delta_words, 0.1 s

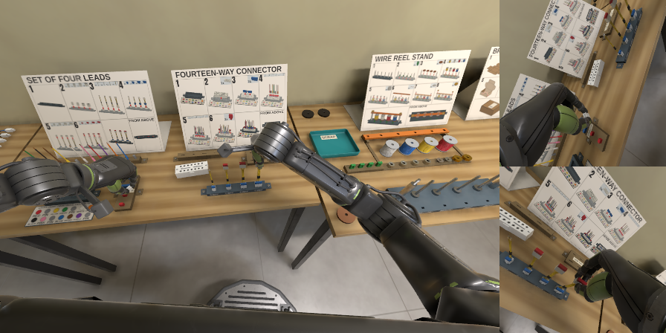R 30 482 383, 5 100 1, -12 -1 99, 5, tips 15 35 124, 24 55 125, 6 54 125, -10 42 58, -21 41 53. L -335 477 292, -22 97 12, -47 0 -88, 1, tips 16 -34 125, 16 -56 126, 7 -45 64, -10 -42 58, -22 -41 52. Base. Head 3 53. Camera 1421, 0 80 61, 100 0 0

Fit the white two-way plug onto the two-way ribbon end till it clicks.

R right 0 close 5t500502500i499499499m500499500r500500501l500500501 L right 0 close 1t501491498i501509497m500500500r500500500l501501501 B500500500
